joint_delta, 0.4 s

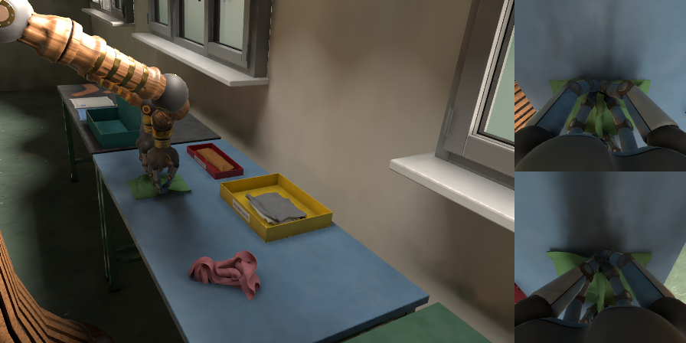R joints -6 63 -108 68 69 -65 -49, 559 201 38, 0 0 -100, -67 74 0, 0, tips 0 -5 182, 12 2 182, 0 15 179, -18 1 179. L joints 67 66 -121 95 59 -64 -96, 568 386 37, 0 0 -100, 74 67 0, 3, tips 0 8 179, 11 -3 179, 1 -14 178, -15 1 177. Torso joints 548. Base. Camera 104 -1315 808, 46 79 -40, 88 -48 6

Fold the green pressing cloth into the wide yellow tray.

R511513507529502480510499t500513494i482498490m499488493r512499493 L506516510526511483506497t500493495i487503492m499511493r509499495 B500500500
